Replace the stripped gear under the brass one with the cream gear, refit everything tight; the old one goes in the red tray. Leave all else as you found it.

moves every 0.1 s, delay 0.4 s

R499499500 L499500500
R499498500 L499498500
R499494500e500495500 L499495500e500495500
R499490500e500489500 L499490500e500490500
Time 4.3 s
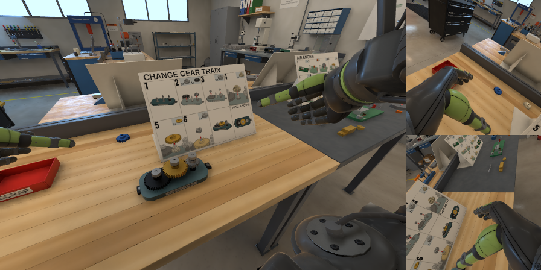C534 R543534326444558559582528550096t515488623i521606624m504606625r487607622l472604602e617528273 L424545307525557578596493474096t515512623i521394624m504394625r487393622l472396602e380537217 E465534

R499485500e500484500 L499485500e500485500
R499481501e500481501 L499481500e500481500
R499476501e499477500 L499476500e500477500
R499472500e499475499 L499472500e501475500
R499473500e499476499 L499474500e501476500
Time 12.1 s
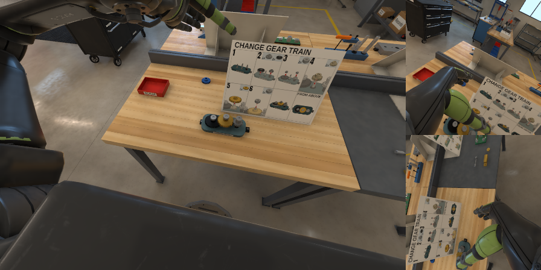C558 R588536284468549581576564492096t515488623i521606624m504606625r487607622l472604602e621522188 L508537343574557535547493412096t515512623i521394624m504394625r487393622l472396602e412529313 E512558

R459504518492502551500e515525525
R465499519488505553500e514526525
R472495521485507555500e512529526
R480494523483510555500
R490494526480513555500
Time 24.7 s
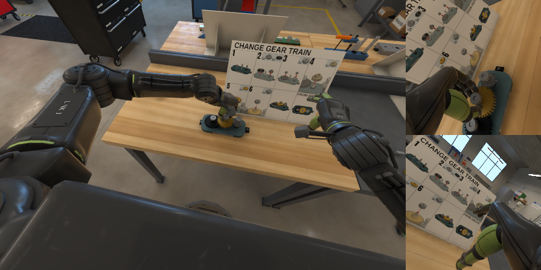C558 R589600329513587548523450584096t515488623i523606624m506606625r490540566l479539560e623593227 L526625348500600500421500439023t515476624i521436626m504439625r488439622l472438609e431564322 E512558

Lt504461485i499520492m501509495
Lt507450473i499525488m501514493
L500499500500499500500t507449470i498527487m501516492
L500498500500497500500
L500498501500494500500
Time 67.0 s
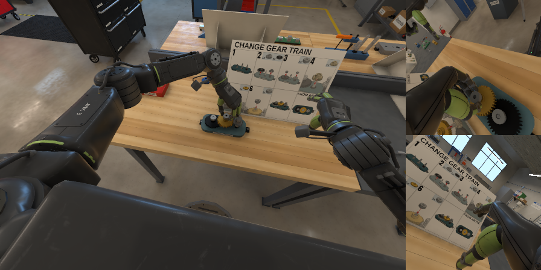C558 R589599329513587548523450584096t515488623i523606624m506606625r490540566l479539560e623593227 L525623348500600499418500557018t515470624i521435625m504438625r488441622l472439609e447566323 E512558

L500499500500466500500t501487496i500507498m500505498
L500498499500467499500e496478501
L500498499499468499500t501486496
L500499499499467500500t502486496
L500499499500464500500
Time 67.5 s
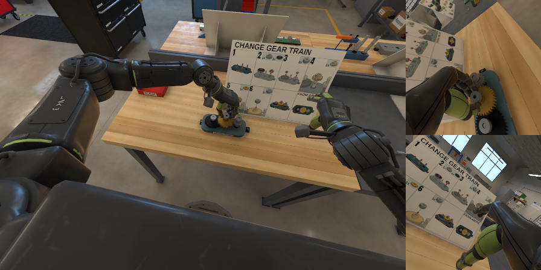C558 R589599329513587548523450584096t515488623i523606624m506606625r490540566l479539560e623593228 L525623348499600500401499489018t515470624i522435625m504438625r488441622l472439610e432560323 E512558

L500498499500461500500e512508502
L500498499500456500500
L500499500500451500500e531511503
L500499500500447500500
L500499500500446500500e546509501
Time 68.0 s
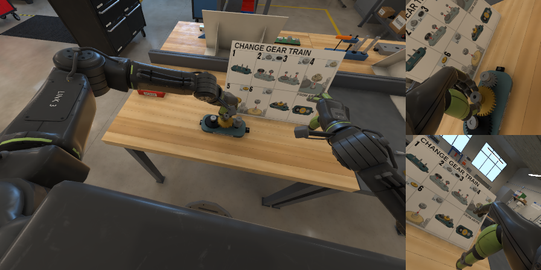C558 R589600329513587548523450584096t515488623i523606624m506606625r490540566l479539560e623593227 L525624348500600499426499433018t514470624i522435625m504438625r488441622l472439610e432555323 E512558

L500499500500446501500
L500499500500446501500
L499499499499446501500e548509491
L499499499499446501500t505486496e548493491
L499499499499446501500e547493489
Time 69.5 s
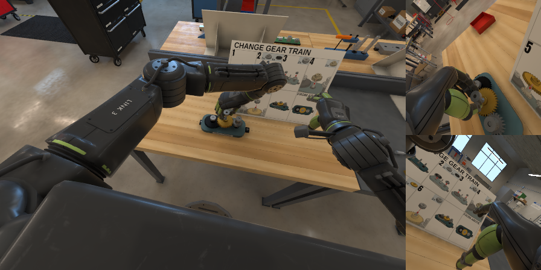C558 R589600329513587548523450584096t515488623i523606624m506606625r490540566l479539560e623593228 L525619348500600500597500478018t517469624i522434625m504438625r488441622l472439610e479559319 E512558

L499499499500514500500
L499499499500536500500
L498498499501550500500e469484512
L498498500501554500500t500489497i499507498m501504498
L499498499500555500500t500488497i499508498
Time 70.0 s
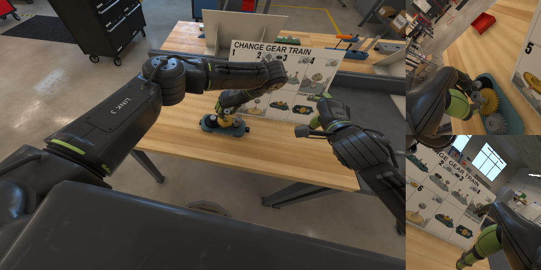C558 R589599329513587548523450584096t515488623i523606624m506606625r490540566l479539560e623593228 L525617348500600500597500476018t516470624i521434625m504438625r488441622l472439610e479557319 E512558

L499499499500555500500t500487497e458486508
Re499501500 L498498496500543500500t499487497
L497498491500526500500
L496499485500516500500e484497501
L496496482500515499500e487492500
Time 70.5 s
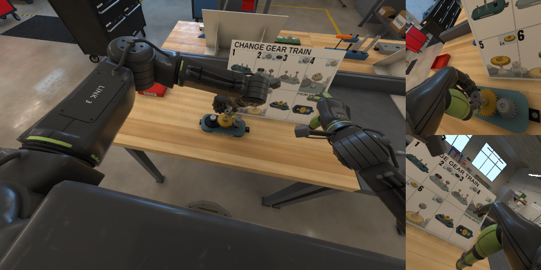C558 R589599329513587548523450584096t515488623i523606624m506606625r490540566l479539560e623593228 L525617348500600500537500407018t516470624i521434625m504438625r488441622l472439610e462551324 E512558

L495498480500516499500
L493499480500516500500
L493497480500517500500
L494498480499517500500
L495498479499517500500
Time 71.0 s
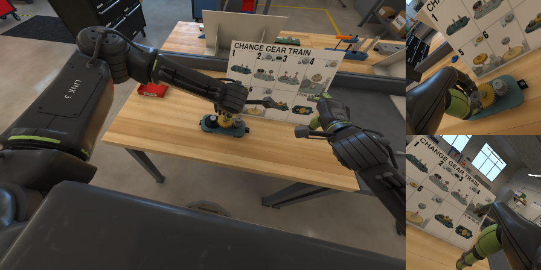C558 R589600329513587548523450584096t515488623i523606624m506606625r490540566l479539560e623594227 L524617343500600500495500400018t515469624i521434625m504438625r488441622l472439610e449547325 E512558

L495498479500517500500
L494500479500518500500e486496498
L494504480500517500500e488499498
L495517483500514499500e492509499
L496534487500511499500
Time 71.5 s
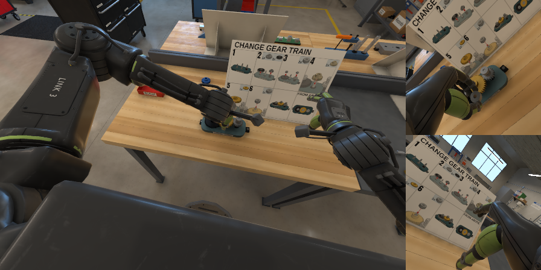C558 R589599329513587548523450584096t515488623i523606624m506606625r490540566l479539560e623594228 L522616331500600500461500408018t515469624i521434625m504438625r488441622l472439610e441545325 E512558

L497543493500506500500
L498542497
L499532499e505523499
L499521498e504514499
L499510499
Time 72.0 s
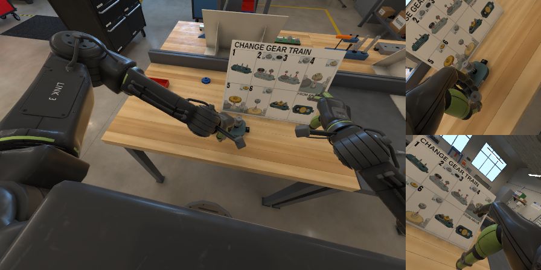C558 R589599329513587548523450584096t515488623i523606624m506606625r490540566l479539560e623593228 L520626323500600500439500421018t515469624i521434625m504438625r488441622l472439610e436548324 E512558

L498504499
hold
hold
L499500500500501500500t499492498i500506499m500504499
Lt500498500i500502500m500501500
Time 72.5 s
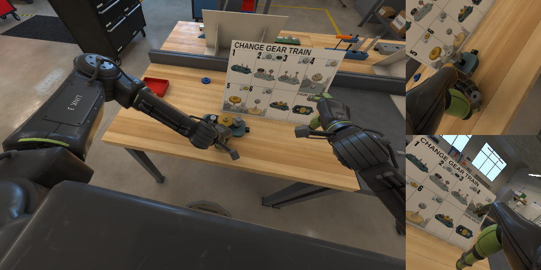C558 R589600329513587548523450584096t515488623i523606624m506606625r490540566l479539560e623594228 L520640322500600500438500421018t515469624i521434625m504438625r488441622l472439610e437560324 E512558

Lt500501500i500499500m500499500r500499500l500499500
L498498500t500503500i500496500m500496500r500496500l500496500
L498487499t500506500i500495500m500494500r500493500l500493500
R497499500t500501500m500499500 L499473499t500510500i500492500m500491500r500489500l499487500
R486501503497498500500 L498463500500499500500t500507500i500496500m500494500r500490500l500490500e495472502
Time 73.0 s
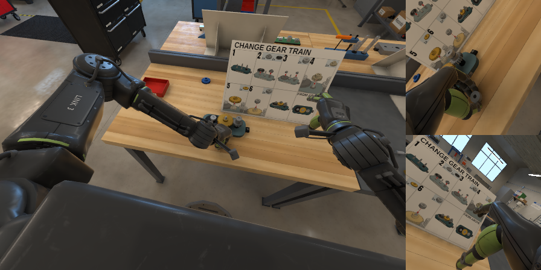C558 R589600329513587548523450584096t515488623i523606624m506606625r490540566l479539560e623594228 L520640322500600500438500422019t515470625i521434626m504437625r488441622l472439610e437559324 E512558

R473504508494497501500i500498501 L494459502501498500500t500503500i500500499
R462507513492495501500t500502501m500498500e481517540 L481463508504496498500
R453508516490493501500t500503501i500497501m501500500e475514546 L468470516507493497500i500501500
R449509517489493501500t500502501m500497500e471513549 L459478520508490496500
R448510516489493502500t500502501i501498500m500499500e467510549 L456483522509489496500
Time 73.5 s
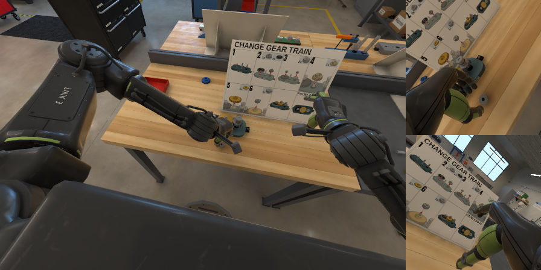C558 R586600330512588546521453585096t515489623i523606624m506606625r490540566l479539560e622594230 L519627322500600500438500421037t515479625i521426626m504428625r487429622l472426610e435552324 E512558

R450509516489493502500t500509502i500497501m500496501r500500499l500500499 L455485521510489496500
R451509516489493501500t500503500i500497500m500496500r500501500l500499500 L456485521511489496500
R451509516489493501500t500512502i500494501m500494500r500500499l500500499 L456485521511489496500e458502475
R451510516489493502500t500500499i500498499m500497499r500500501l500500501 L456485522510488496500e460501473
R451510516489493502500t500513502i500495501m500493500r500500499l500501499 L456484522510488496500e463502471
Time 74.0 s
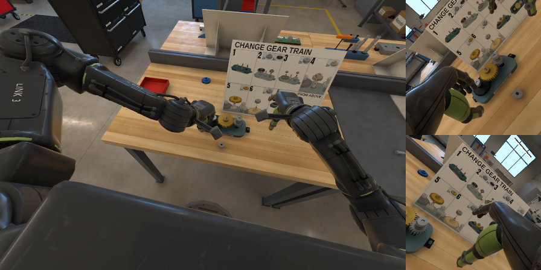C558 R560606338505596529511470595096t515491624i524601625m506603625r490540566l479539560e608603254 L501614332505599515452515414036t515479625i521427626m504428625r487427622l472426610e418545318 E512558

R453510516490493502500t500495498i500501499m500499500r500500501l500500501 L457485522510489496500e465504469
R466513512493495501500t500499500i500497500m500497500r500500499l501500500 L457485522510489496500e470503469
R480517506496497501500t500492498i500502499m500503500r500500501 L459486521510489496500
R493511501 L467487516509491497500
R499504499 L477491511506494498500
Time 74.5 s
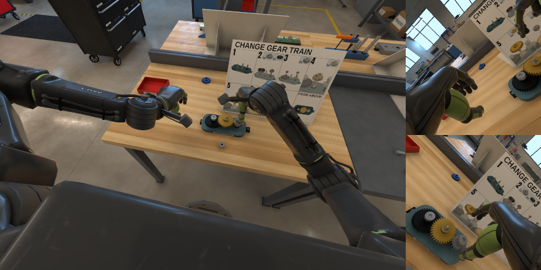C558 R534612346501600509499491600076t515504626i523595626m506595625r490540565l478539559e589604274 L478606345507593535473535411036t515479625i521427626m504428625r487427622l472426610e396546304 E512558

R502499499500500500500 L488494506503496499500
Ri500501500
hold
hold
hold
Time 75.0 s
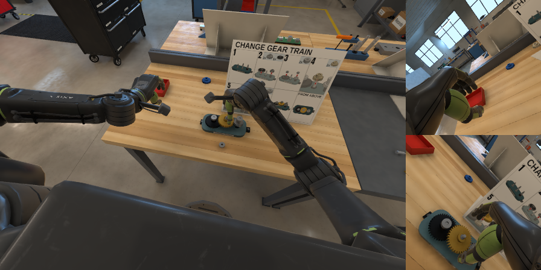C558 R526617348500600503495497600085t515496624i523597625m506597625r490540566l479539559e581603279 L460600355506587549489549414036t515479625i521427626m504428625r487427622l472426610e384548289 E512558

L501499498
L502499498
R502499498 L503499498
hold
hold
hold
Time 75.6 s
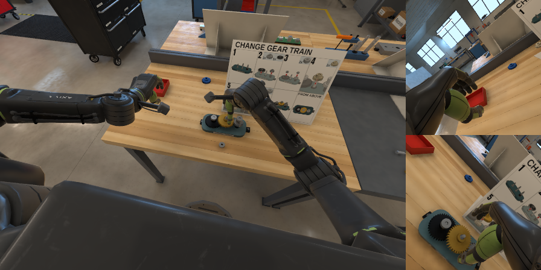C558 R526617348500600503495497600086t515496624i523598625m506597625r490540566l479539559e581603279 L459600355506587549490549414036t515479625i521427626m504428625r487427622l472426610e383548289 E512558

hold
Lt500505501i500494502m500497501r500502499
Lt500516502i501482502m501487502r501517490l502508498
Lt500526500i502474500m502475501r502531470l505526487
Lt500527497i502475497m502472499r502527456l507534468
Lm502479498r502513458l505524459
Lr501503479l502509469
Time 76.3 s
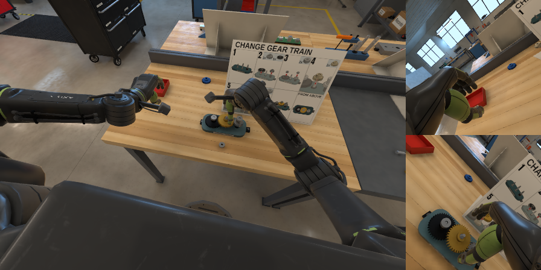C558 R526617348500600503495497600086t515496624i523598625m506597625r490540566l479539559e581603279 L460600355506587549490549414042t515482625i521423627m504426626r488429621l472426610e384548289 E512558

L501499498m500496499l500501485
Lr500500498
R501502499 Lr500500498l500500498
R500511498 Lr500500498l500500498
R500519498 Lr500500498
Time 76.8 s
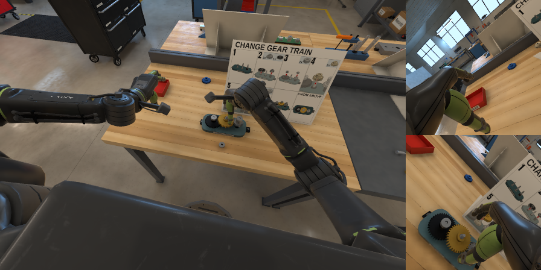C558 R526617348500600503495497600086t515496624i523598625m506597625r490540566l479539559e581603279 L460600355506587549490549414096t515511623i523395625m507394626r490460570l479462566e384548289 E512558

R500525498 Ll500500498
R501525498
R501521498 Lr500499499
R501513499 Ll500499499
R500506499
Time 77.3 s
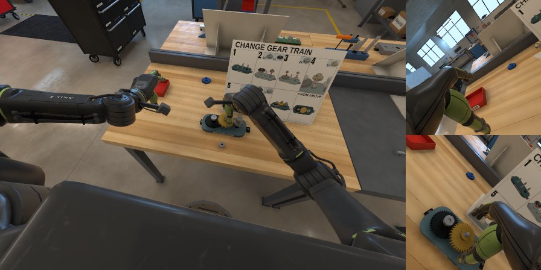C558 R526623348500600503495497600086t515496624i523598625m506597625r490540566l479539559e581605277 L460600354506587549490549414096t515512623i523395624m506393625r490460567l479462562e384548289 E512558

hold
hold
Rt500505500i500495500m500495500
hold
Rt500505500i500495500m500495500
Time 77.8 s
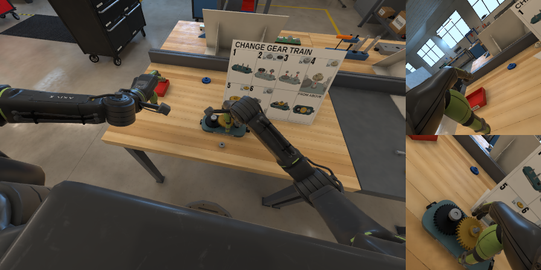C558 R526631348500600503495497600086t515496624i523598625m506597625r490540566l479539559e581608273 L460600354506587549490549414096t515512623i523395624m506393625r490460566l478461560e384548289 E512558

Rt500505500i500495500m500495500
Rt500505500i500495500m500495500
Rt500505500i500495500m500495500
Rt500505500i500495500m500495500
Rt500499500i501500500m500499500
Rt500507500i500497500m500497499r500500499
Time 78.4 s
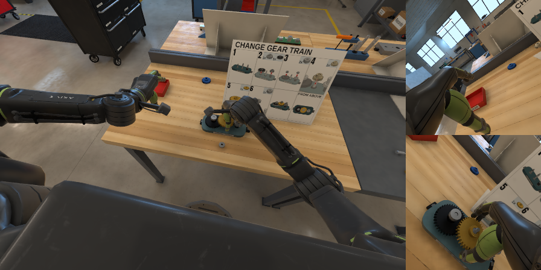C558 R526631348500600503495497600074t515502624i523591625m506591625r490540566l479539559e581608273 L460600354506587549490549414096t515512623i523395624m506393625r490460566l478461560e384548289 E512558

Rt500517499i499493500m500493499r500500497l500500498
Rt501526498i499488500m500489499
Rt501524498i499488500m500489499r500500497l501500497
Rt501525497i499486499m500487498r500500497
Rr500500497l501500498
Rr500500497l500500498
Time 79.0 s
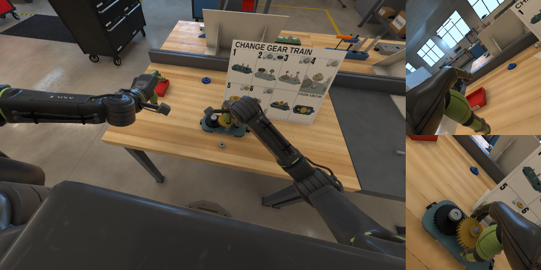C558 R526631348500600503495497600065t515507624i524587625m506587625r490540564l479539558e581608273 L460600354506587549490549414096t515512623i523395624m506393625r490460566l478461560e384548289 E512558

hold
R501497499r500500497l500500498
R501493499
R501486499r500501498l500501498
R501478499
R501474498
R501473498r499501499l500501499
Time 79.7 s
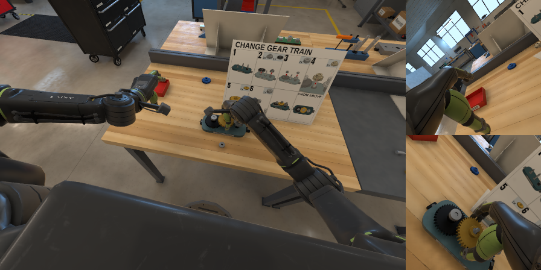C558 R526631347500600503495497600064t515507624i524587625m506586625r490540559l479539554e581608273 L460600354506587549490549414096t515512623i523395624m506393625r490460566l478461560e384548289 E512558

R500478499e501490509
R500488499
R501496499r500501499l500501499
hold
hold
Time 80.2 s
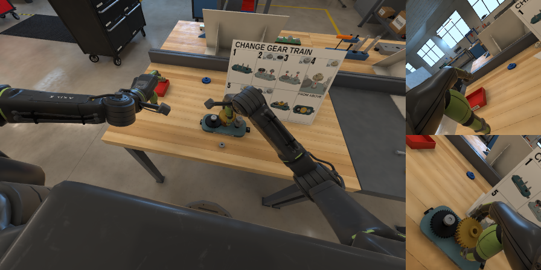C558 R526621347500600503495497600064t515507624i524586625m506586625r490541557l479540552e581605276 L460600354506587549490549414096t515512623i523395624m506393625r490460566l478461560e384548289 E512558

R506487497501501500500
R513478494503502500500
R526478490506503500500
R538485486508505499500 L503499498t500497501i500501500m500501500
R544488484509506499500 L515501497498502501500i500503501m500504500
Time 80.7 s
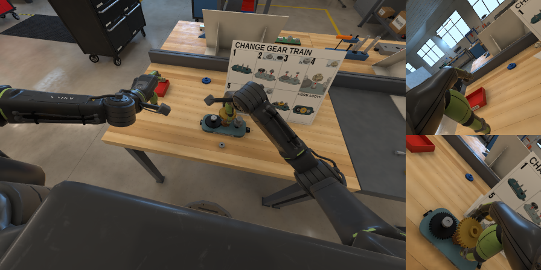C558 R526619347500600503495497600064t515507624i524586625m506586625r490542556l478542551e581604277 L460601354506587549490549414096t515512623i523395624m506393625r490460566l478461560e384548289 E512558

R544489484510506499500 L528503496494504502500t500492501i500504501m500505500
R544490484510506499500 L541506496491506503500i500507500m500505500e530490535
R543490485509506499500 L548508496490506503500t500489500i500511500m500510500e539489540
R543489485509506499500 L552509495489507503500t500496500i501506500m500511500e543491538
R543489484509506498500e531493464 L553509494489507503500t500491500i501508500m500510500e546493534
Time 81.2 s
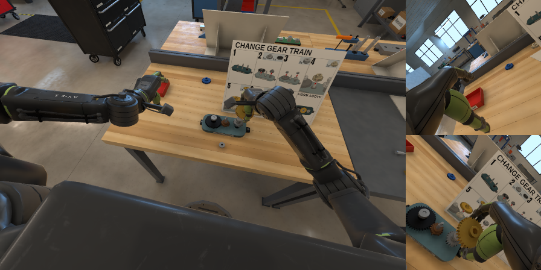C558 R543610342502599516503484599064t515507624i524586625m506586625r490542556l478542551e592604271 L464601354506588547488547413096t515509624i523397625m506396625r490460566l478461560e385548292 E512558

R543489483510506498500e530490461 L552508493489507503500t500494500i500505500e548493530
R542489484510506499500e527488459 L552508493489507503500t500489500i500509500m500510500e548494526
R542490484509506499500e525486458 L552509494489507503500t500498500i499500500m500501500e549496522
R540489485509506499500e522483459 L551509494489507503500t500494500i500502500m500503500r500500499l501500499e549498518
R534492487508505499500e517483465 L551509494489508503500t500492500i500509500m500509500r499500500l501500500e548500514
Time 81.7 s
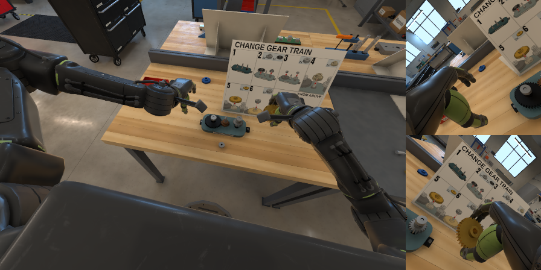C558 R566605336506594533513467593064t515507624i524586625m506586625r490542556l478542551e609603252 L490607351505596528475528407072t515496624i524410626m506410625r490460566l478461560e405544311 E512558

R525493490506504499500e512486473 L548510495490507503500t500489500i500511500m500512500e547503511
R513495495e506492487 L535513496493505502500t500490500i500511500m500512500e536507507
R502497498501501499500e501498498 L520515497496503501500t500498500i500501500m500501500
L507511499498501500500t500494499i500503499m500503499r500500498l500500498
R497497499 Lt500501500i500502500m500501500r501500500l500501500
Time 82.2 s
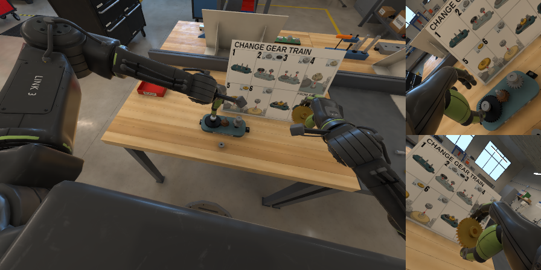C558 R587601330512588547522452585064t515507624i524586625m506586625r490542556l478542551e622595231 L517612348501600506461506408051t515486625i524419626m506420625r490460566l479461560e430541323 E512558

Lt500495499i500505499m500504499r501500499l500500499
Lt500500501i500503500m500502500r500500501l500500501
Lt500496500i500501500
Lt500501500i500499500m500499500
L498499500i500500501m500500501
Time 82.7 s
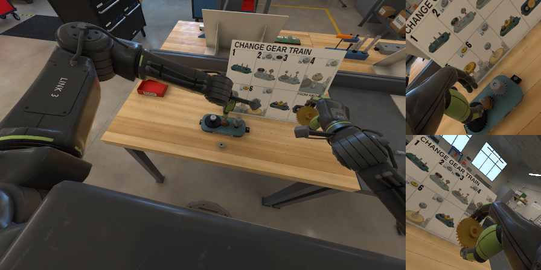C558 R589600329513587548523450584064t515507624i524586625m506586625r490542556l478542551e623593227 L526618348500600500458500409036t515478624i524426625m506427625r490460565l479461559e441545325 E512558

R497498500 L496499501
Li500501500
R498498499
hold
hold
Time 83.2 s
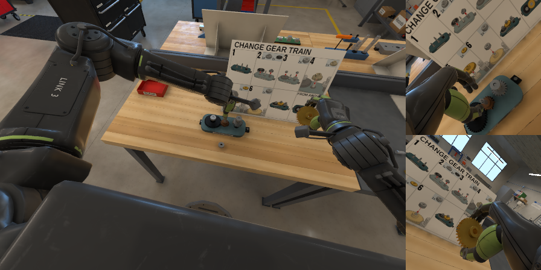C558 R589600329513587548523450584064t515507624i524586625m506586625r490542556l478542551e623593227 L525618348500600500458500409034t515477624i524428626m506428625r490460566l478461560e441545325 E512558

L499508498
L498519498
L498526499
L499527499
L499522499
L499515499e504508500
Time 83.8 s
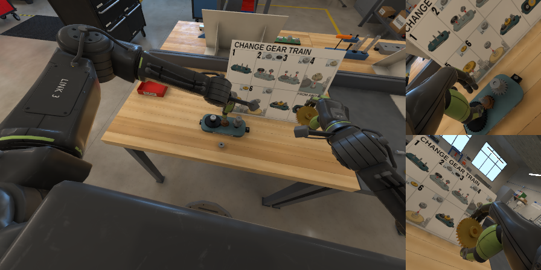C558 R589600329513587548523450584064t515507624i524586625m506586625r490542556l478542551e623593228 L525620348500600500458500409033t515477624i524429625m506429626r490460566l478461560e441546325 E512558

L499507499
hold
L498499499
L498499499t500496500i500504500m500506499
hold
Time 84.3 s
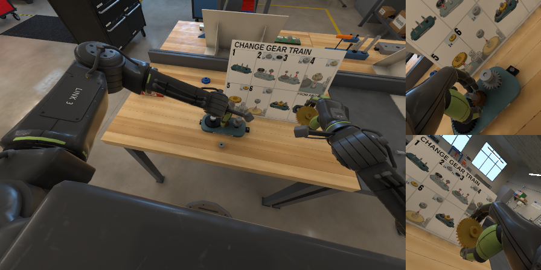C558 R589600329513587548523450584064t515507624i524586625m506586625r490542556l478542551e623593227 L525632348500600500458500409033t515477624i524429625m506429626r490460566l478461560e443554325 E512558

Lt500496500i500505500m500505500
Lt500497500i500505500m501500500
Lt500497500i500505500
Lt500497500i500505500m500500499
Lt500497500i500501500
Lt500496500i500500499
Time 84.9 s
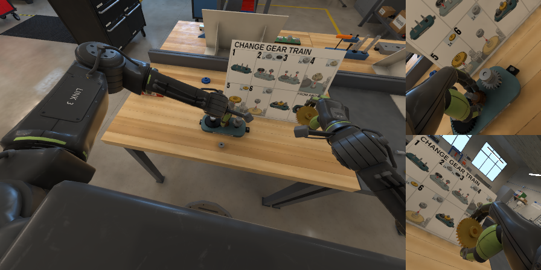C558 R589600329513587548523450584064t515507624i524586625m506586625r490542556l478542551e623593227 L525632348500600501458500409026t515474624i524433625m506432626r490460566l478461560e443554325 E512558

Lt500496499i499505499m500503499l501500499
Rt502525497i497487499m501488498r500501500 Lt501490497i499508498m500506498r500500497l501500497
Lt501485495i498512497m500508498
L499499499499501500500i498511497r500500497l501500497
Lt502485496i498512497r500500497l501500497
